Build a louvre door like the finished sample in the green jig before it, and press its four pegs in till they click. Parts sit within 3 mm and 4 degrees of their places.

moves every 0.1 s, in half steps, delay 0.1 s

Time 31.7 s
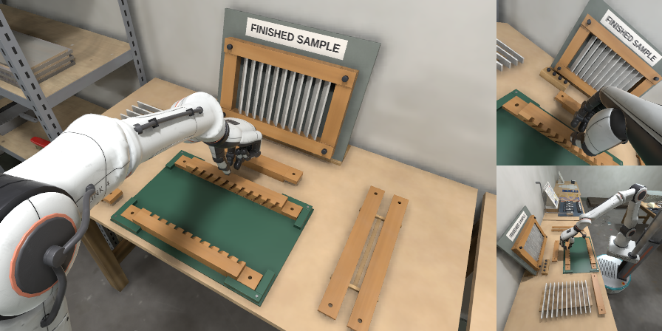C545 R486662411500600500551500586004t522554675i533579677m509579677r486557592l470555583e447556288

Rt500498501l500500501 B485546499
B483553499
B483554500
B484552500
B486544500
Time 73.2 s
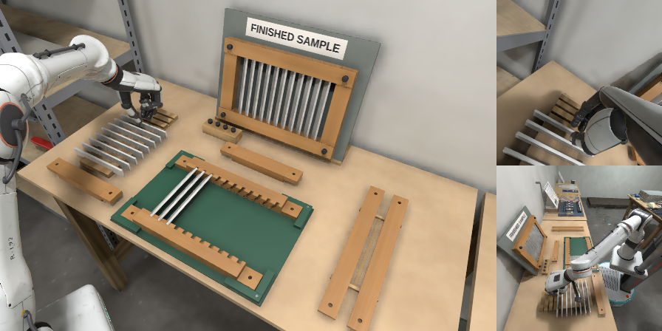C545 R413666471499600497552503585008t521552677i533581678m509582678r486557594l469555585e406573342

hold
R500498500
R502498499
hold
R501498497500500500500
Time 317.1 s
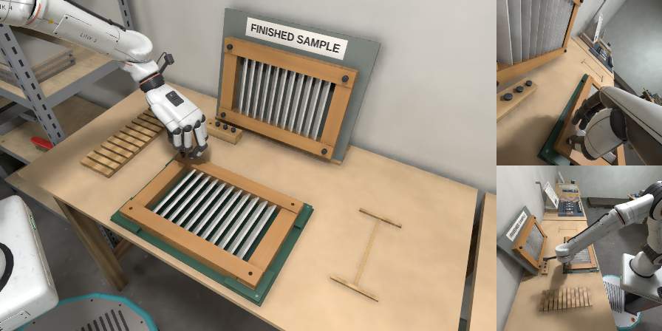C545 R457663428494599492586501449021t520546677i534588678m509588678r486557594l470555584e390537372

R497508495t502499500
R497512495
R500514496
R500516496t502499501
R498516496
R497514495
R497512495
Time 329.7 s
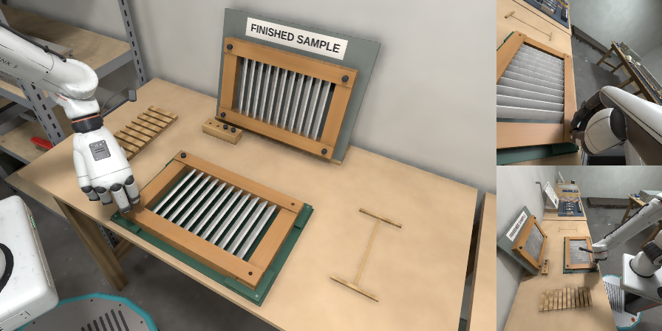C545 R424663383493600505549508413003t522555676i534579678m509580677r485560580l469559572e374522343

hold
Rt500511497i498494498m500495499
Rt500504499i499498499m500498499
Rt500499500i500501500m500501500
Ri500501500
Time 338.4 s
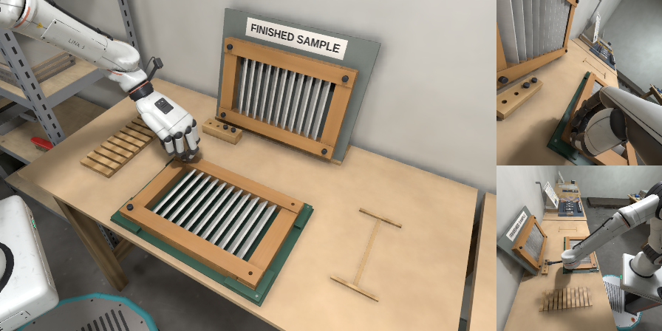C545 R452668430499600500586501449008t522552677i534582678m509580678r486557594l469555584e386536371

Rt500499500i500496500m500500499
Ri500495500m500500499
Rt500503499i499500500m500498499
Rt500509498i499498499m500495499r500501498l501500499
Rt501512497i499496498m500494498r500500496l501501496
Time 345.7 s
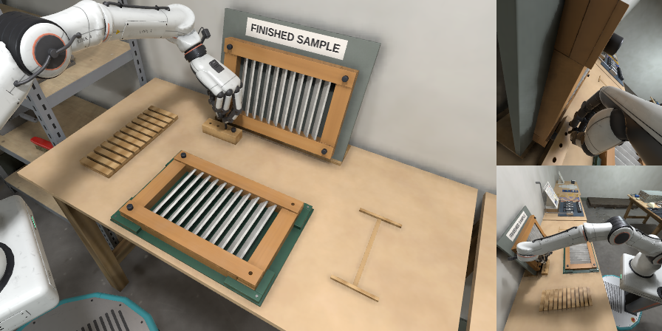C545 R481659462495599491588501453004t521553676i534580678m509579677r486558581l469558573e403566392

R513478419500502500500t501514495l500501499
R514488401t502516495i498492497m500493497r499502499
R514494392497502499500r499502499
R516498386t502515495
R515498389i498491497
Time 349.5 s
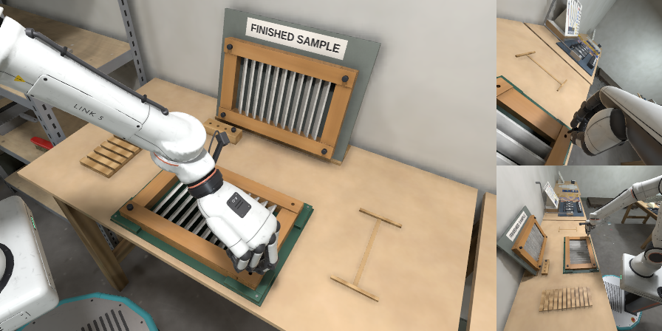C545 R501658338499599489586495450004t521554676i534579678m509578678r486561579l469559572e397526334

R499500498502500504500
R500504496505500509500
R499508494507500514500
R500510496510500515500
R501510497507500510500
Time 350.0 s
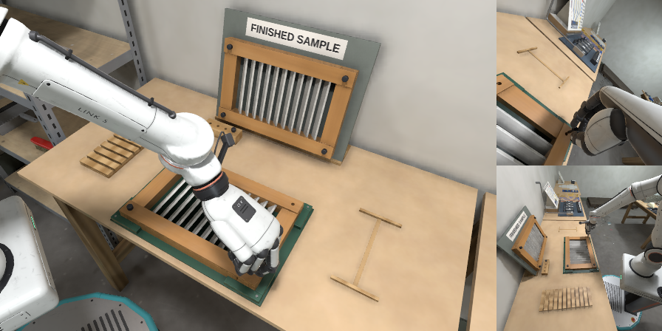C545 R501660338489599494586506449004t521554676i534579678m509578678r486561579l469559572e399527334

R501508497
R499508498501500502500
R497508499
R497506499
R497504499
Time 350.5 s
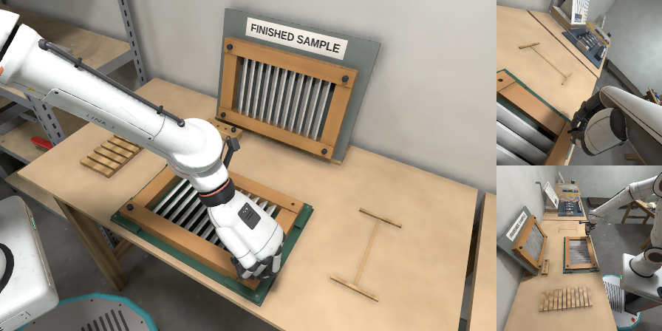C545 R501662338487599495586509450004t521554676i534579678m509578678r486561579l469559572e401528334

hold
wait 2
R500500500
R500504500
R500506500
R499506498
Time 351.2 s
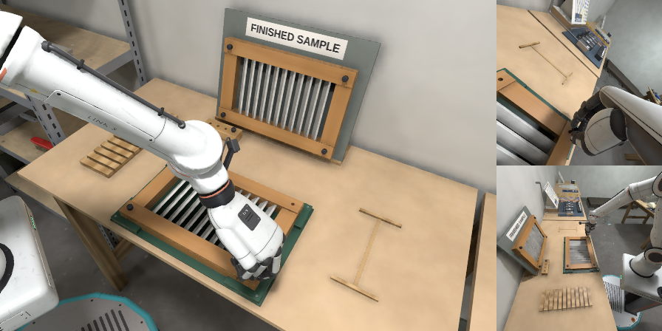C545 R501663338487599495586509450004t521554676i534579678m509578677r486561579l469559572e402528334

hold
hold
hold
Rt501508498i499496499m500497499
Rt500499500i500499500m500499500
Ri500501500m500501500
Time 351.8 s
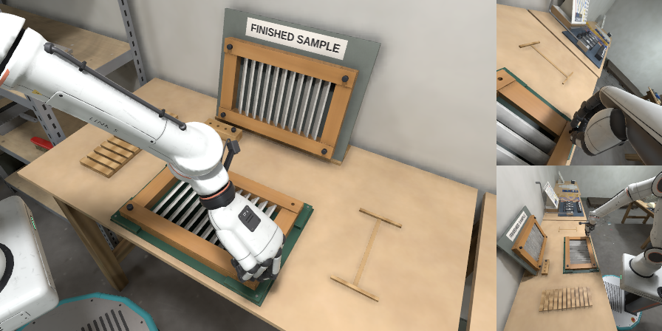C545 R501664338487599495586508450005t521552676i534580678m509578678r486561579l469559572e402528334

Rt500499500i500502500m500502500
Rt500499500i500503500m500503500
Rt500498500i500503500m500503500
Rt500493500i500507500m500509500r500498505l501498504
Rt500494500i499505500m500507500l500498504
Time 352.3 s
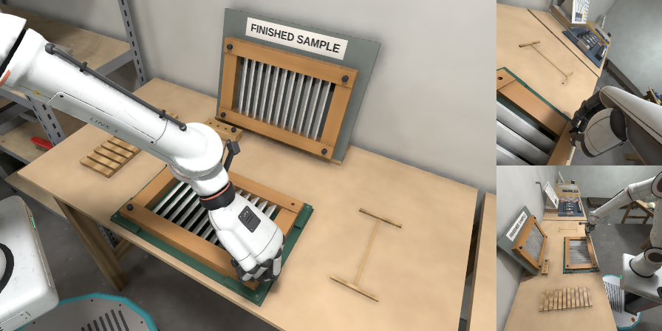C545 R501664338487599495586509450014t521549676i534585678m509584677r486560581l469558573e402528334

Rt500497500r500496506l501498508
Rr500499507l501499506
Rr500499506l500500504
Rr500501505l500500502
Rr500500503l500500502
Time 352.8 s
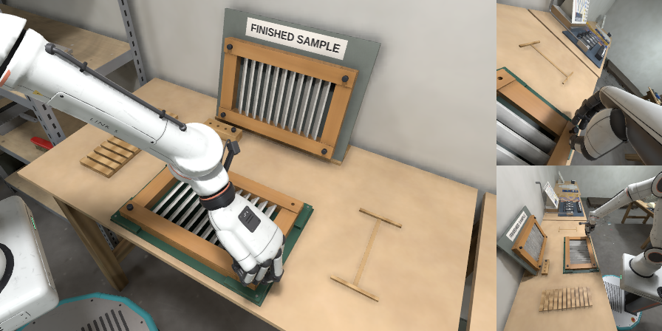C545 R501664338487599495586509450021t521545676i534588678m509588678r486557591l469556582e402528334

Rr500500503
Rl501499502
R498496501
R498490501
R499482498
R501478497499500498500
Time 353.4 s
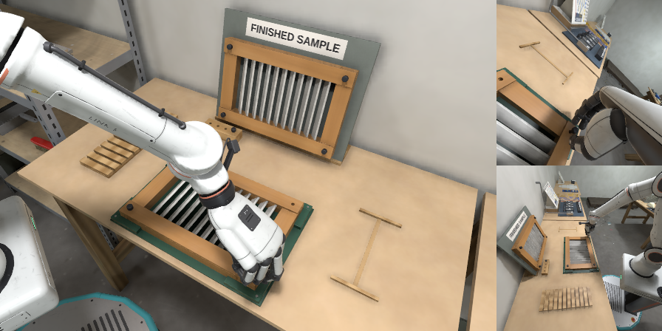C545 R501662338487599495586508450021t521545676i534588678m509588678r486557594l470555584e401528334

R507480496497500495500
R516488492496500493500
R520496490495500491500
R516506492495500494500
R509512495495500496500
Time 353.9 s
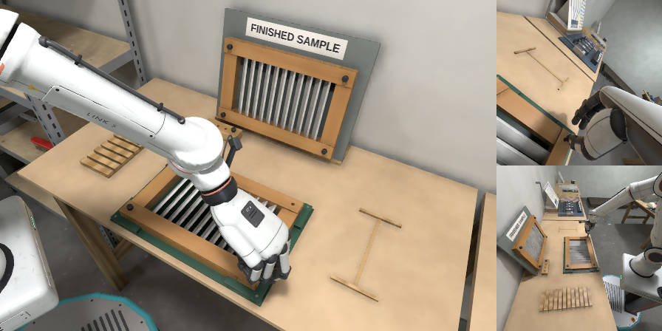C545 R505660336493599492586502450021t521545676i534588678m509588678r486557594l470555584e402528334

R504516498
R499516498
R499520498
R497520499
R496522497
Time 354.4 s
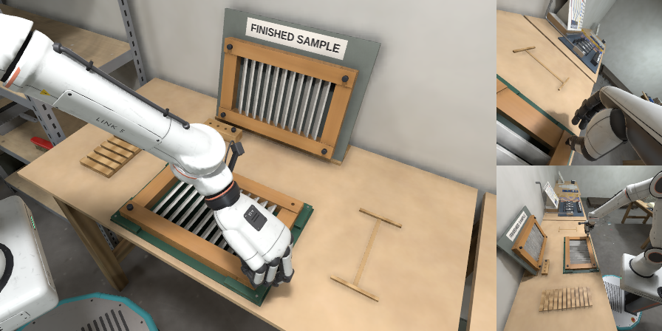C545 R506663336494599491586501450023t520544677i534588678m509588678r486557594l470555584e404529335

R496524497t502502500
R498524496
R498522496499500498500t503503500
R498520496t503504500
Rt504505500
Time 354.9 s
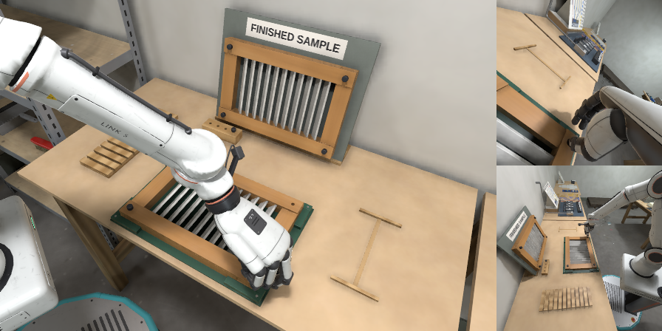C545 R506666336494599492586501450024t519542677i534588678m509588678r486557594l470555584e406530335

R495522496
Rt505506500
R497522495t506506500
Rt506506499
R497518495t507506499
R497510495t507507499
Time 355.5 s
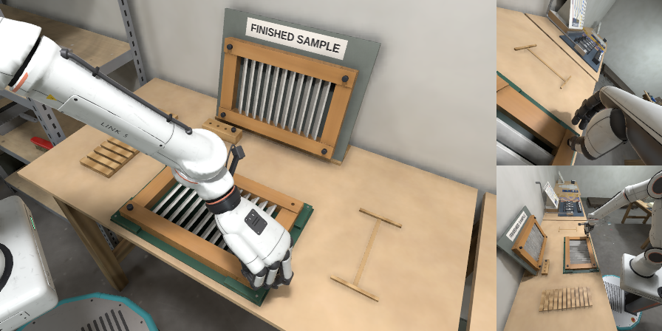C545 R506666336493599492586502450023t519543677i534588678m509588678r486557594l470555584e406530335

R500494496t507507499
R504476498
R503466501t502503499
R500468500t497497500
R500480500t496496500
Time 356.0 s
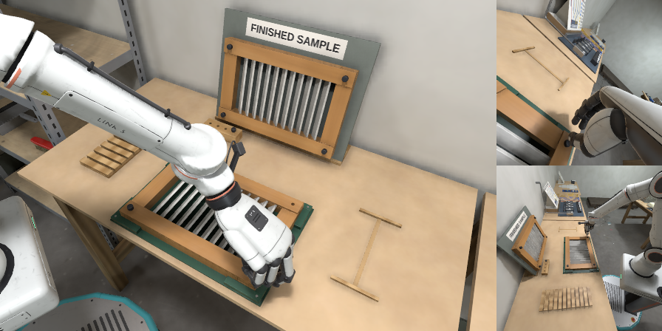C545 R507661336494599491586501449017t526550676i534588678m509588678r486557594l470555584e402528334

R500492500t496496500
hold
hold
hold
R497498511i500499500
R494498528t501505499i500497499m500498499r500500498l500500499
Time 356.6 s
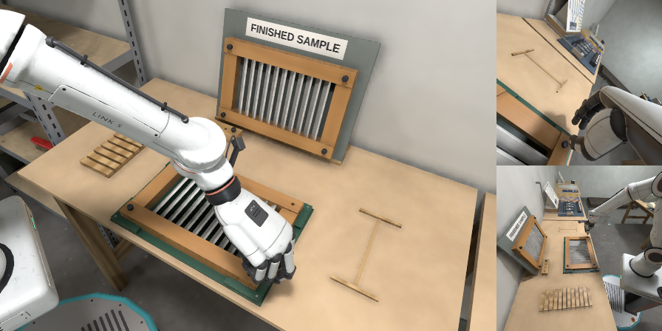C545 R507660336494599491586500449021t521545676i534588678m509588678r486557594l470555584e402528334

R491500552500498500500t500501500i500497500m500498500r500500499l501500500
R487500572500496500500t500502500i500498500m500499500
R484500591500496500500t501509498i499495499m499496499r500501497l500501498
R482500601500496500500t500499501i500499500m500500501r500500501l500500501
R483502603501496502500t500504499i500497499m500497499r500500499l500500499
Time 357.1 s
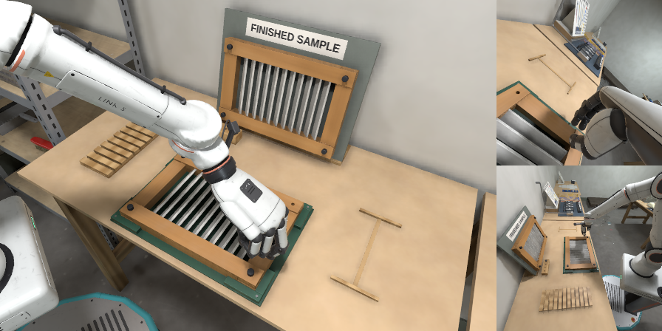C545 R504660354495599490587500451010t522552675i533582677m509585677r486558592l470556583e402529342

R483502603503496501500t499496502i501502501m500500501r500500502l500499502
R482500606503496501500r500500501
R482500606501494502500
R484500605501494502500i500501500
R483502603503496501500
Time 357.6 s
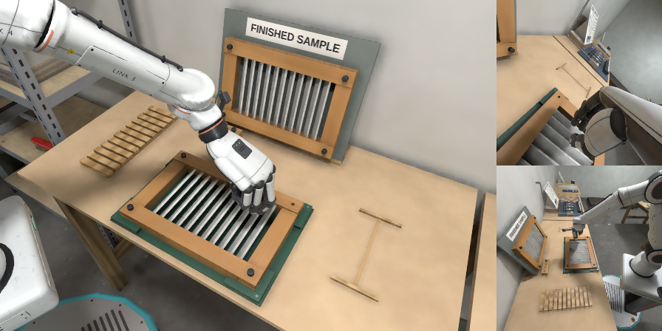C545 R499660383495599489589500455015t521548677i534584678m509585678r486557594l469555585e403534353

R483500603503496501500
R483500603503494501500
R484500605
R483502603503496501500
R483500603502496499500
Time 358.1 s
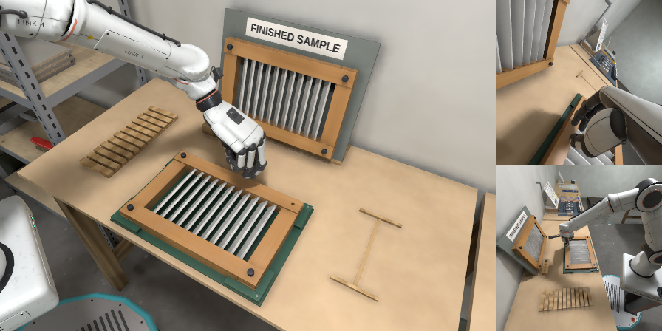C545 R495661412495599490591500458015t521548677i534584678m509585678r486557594l469555585e404541366

R483500603502494499500
R483500603501494502500
R483500603503496501500
R485500602503496501500
R485500602503494501500
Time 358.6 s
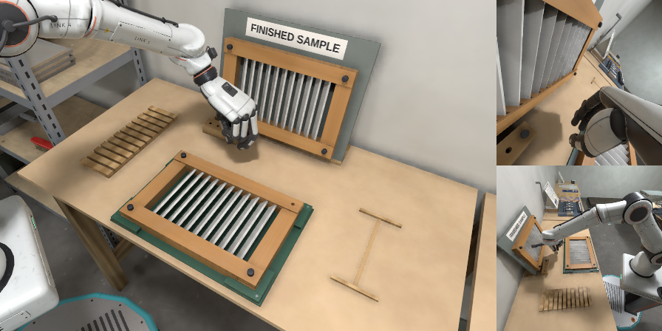C545 R490661440495599490592501462015t521548677i534584678m509585678r486557594l469555585e405553381

R487502590
R488502573502496499500
R491502549
R495500530
R499498512
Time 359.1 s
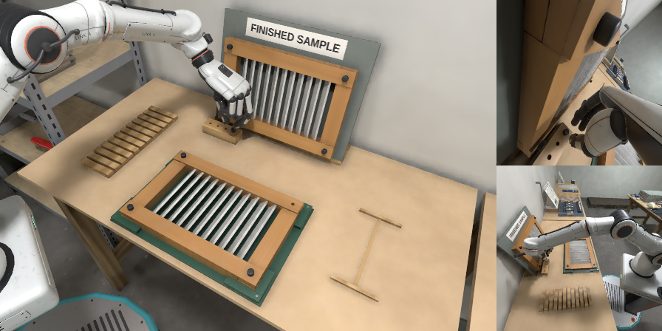C545 R487662461495599489594501465015t521548677i534584678m509585678r486557594l469555585e405566391

hold
hold
hold
hold
hold
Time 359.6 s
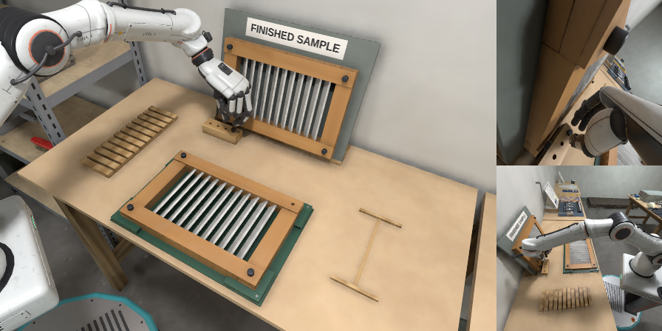C545 R487662462495599490594501465015t521548677i534584678m509585678r486557594l469555585e405566391

hold
hold
hold
R500498496
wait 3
R501502497
R501508497500498500500
R501514497
R500516496
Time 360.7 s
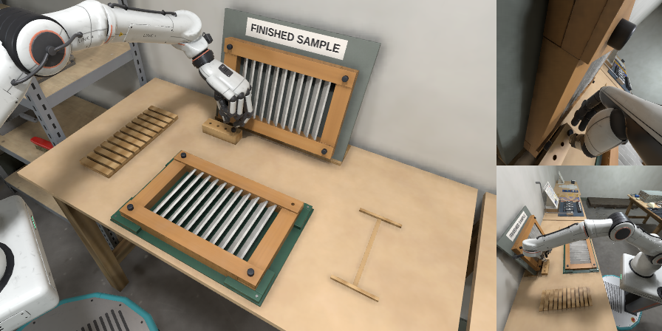C545 R488664462495599490594501466015t521548677i534584678m509585678r486557594l469555585e405566391

R500516496
R499514498
R499514498
R499512498
R498508496
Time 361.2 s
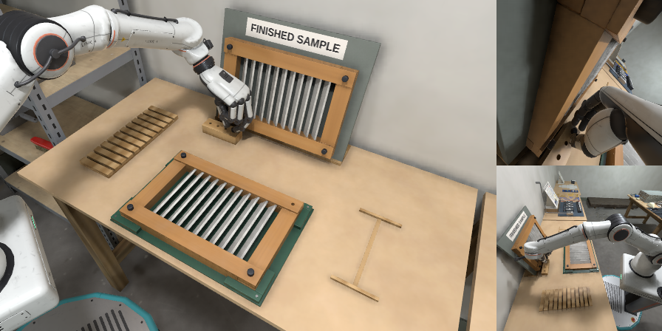C545 R488669461495599490594501466015t521548677i534584678m509585678r486557594l469555585e406568392

R499504498
hold
R501500497500498500500
hold
hold
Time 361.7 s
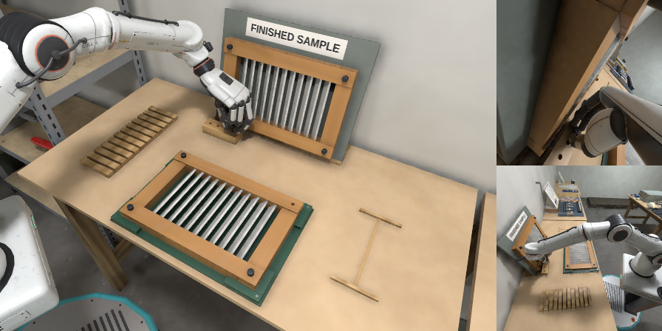C545 R488670461495599490594501466015t521548677i534584678m509585678r486557594l469555585e406568392

hold
Rt500507500i500495500m500495500
hold
Rt500507500i500494500m500495500
Rt500502499m500500499
Rt501509497i499497499m500496498r500500499l501501499
Rt501515495i498495498m500493497r500500496l501501496
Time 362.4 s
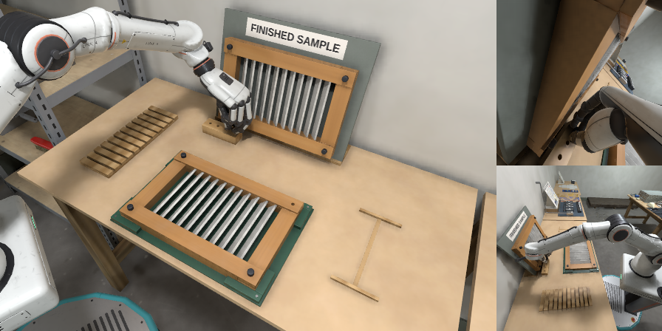C545 R488670461496599490594501466007t521552678i534579679m509582678r486557594l469555585e406568392

Ri498495497
Rr500500496l501501496
R499496498i499494498r500500496l501501496
R499492498r500500496
R499484498r500501496l500501497
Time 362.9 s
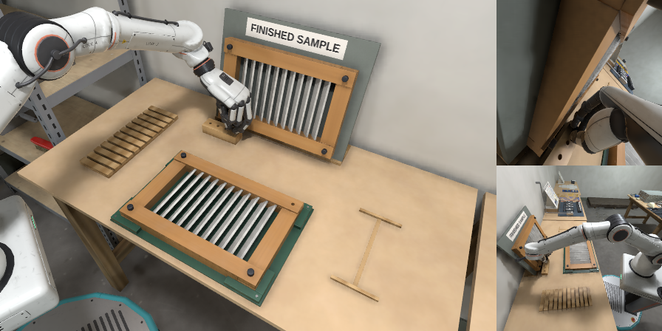C545 R488670461495599490594501466005t522554677i534580678m509581678r486557587l470557579e406568392

R498472496r500501496l500501497
R501460493
R503450487r499501496l500501497
R506452472
R511462452
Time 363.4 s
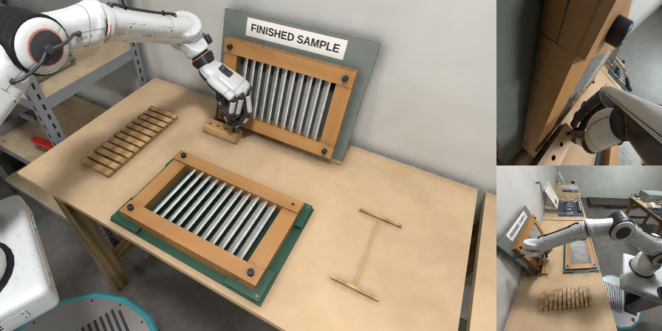C545 R488660460496599490594501466005t522554677i534580678m509581678r486558582l469559574e405562388

R519476427r500502498l500501499
R525488409499502498500t501514495i498493497m499492496
R526494397t501516494r500502499
R527496394499500498500t501518494i498492497m499491496
R531496397499500498500t501517494m500491496
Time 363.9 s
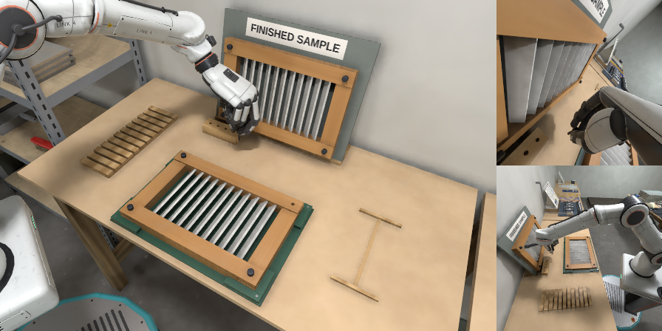C545 R494656438497599490594500466004t521555676i534580678m508580678r486560579l469560573e405547375

R533498398
R540498401498502496500
R549498408
R560498411
R566498415
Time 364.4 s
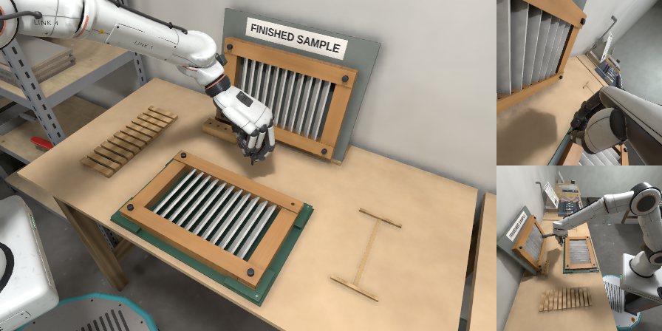C545 R506656412498599490594498466004t521555676i534580678m509580678r486561580l469560573e408541363

R568498418498500496500
R571498419
R565500424498502496500
R553502437498502496500
R536502457
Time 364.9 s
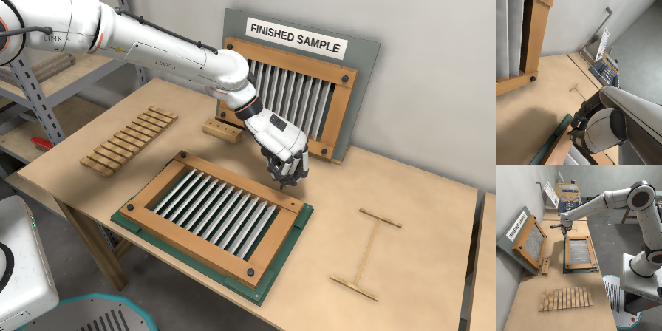C545 R524657391499599489594497465004t521555676i534580678m509581678r486561580l469560573e415543356

R522502473
R510502488
hold
hold
R498498501499500498500
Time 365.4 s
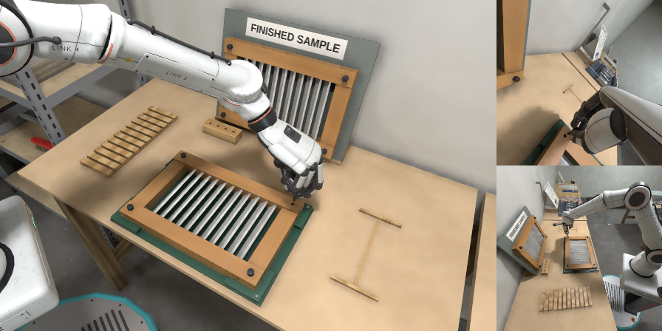C545 R529658386500599488594496465004t521555676i534580678m509580678r486561580l469560573e417543355

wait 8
R497498499
hold
hold
hold
R497502499
R496506497502500499500
